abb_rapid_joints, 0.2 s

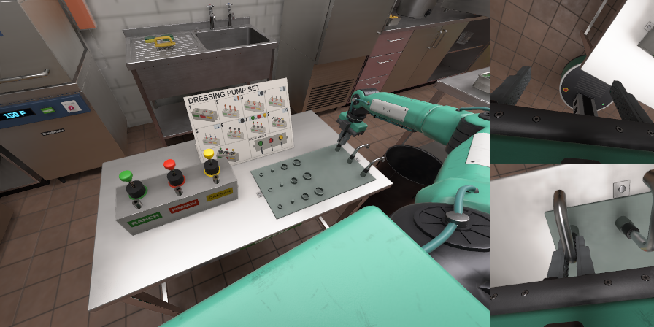R joints 60 77 -76 65 -86 73 -99, 512 -727 56, 1 5 -100, -100 9 -1, 10. L joints 95 78 -84 122 97 -98 60, 449 391 276, 0 0 -100, 26 -97 0, 110. Torso joints 667. Base. Head -27 48. Camera 124 -37 648, 59 -30 -75, -46 -89 0
T_ROB_R: MoveAbsJ [60.2,77.2,-76.1,64.9,-86.5,73.5,-98.6], vmax, fine, tool0;
T_ROB_R: g_MoveTo 10.3;
T_ROB_L: MoveAbsJ [94.8,77.7,-84.3,122.3,96.5,-98.3,60.1], vmax, fine, tool0;
T_ROB_L: g_MoveTo 110.0;
Set_torso [667.4];
Set_base [0.0,0.0,0.0];
Set_head [-27.2,48.3];

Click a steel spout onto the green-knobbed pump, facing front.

T_ROB_R: MoveAbsJ [61.4,77.9,-75.4,65.8,-86.9,75.2,-98.3], vmax, fine, tool0;
T_ROB_R: g_MoveTo 0.0;
Set_base [0.0,0.2,0.0];
Set_head [-27.1,48.3];
